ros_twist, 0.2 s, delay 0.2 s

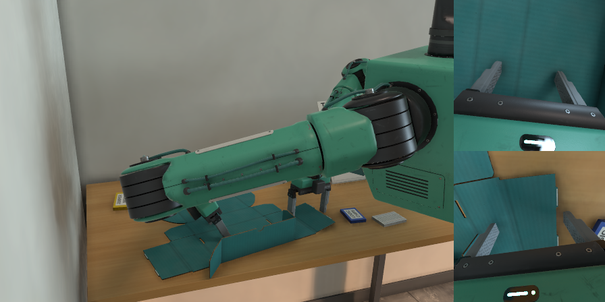R 389 -82 23, 2 4 -100, -33 -94 -5, 110. L 534 155 18, -16 -43 -89, -94 35 0, 90. Base. Camera -216 959 649, 62 -70 -34, -75 -66 0

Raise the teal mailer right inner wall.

right_twist: {linear: {x: 0.011, y: 0.034, z: 0.018}, angular: {x: 0.08, y: -0.05, z: 0.00}}
right_gripper: {position: 0.095}
left_twist: {linear: {x: 0.000, y: 0.000, z: 0.000}, angular: {x: 0.00, y: 0.00, z: 0.00}}
left_gripper: {position: 0.090}
cmd_vel: {linear: {x: -0.001, y: -0.001}, angular: {z: 0.00}}
